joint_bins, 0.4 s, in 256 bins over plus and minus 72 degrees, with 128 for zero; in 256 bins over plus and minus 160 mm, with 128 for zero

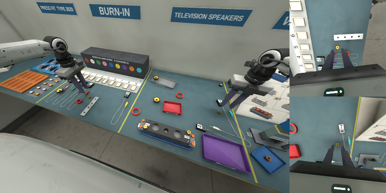R joints 97 37 -106 64 -80 82 32, 585 -304 84, 0 0 -100, -11 -99 0, 30. L joints 110 74 -118 82 -83 82 -76, 449 520 84, 0 0 -100, -99 -12 0, 30. Torso joints 330. Base. Camera 145 24 498, 64 21 -74, 31 -95 0

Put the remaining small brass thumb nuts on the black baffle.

126 128 128 127 127 126 124 60 125 128 127 128 128 124 132 59 128 128 128 128
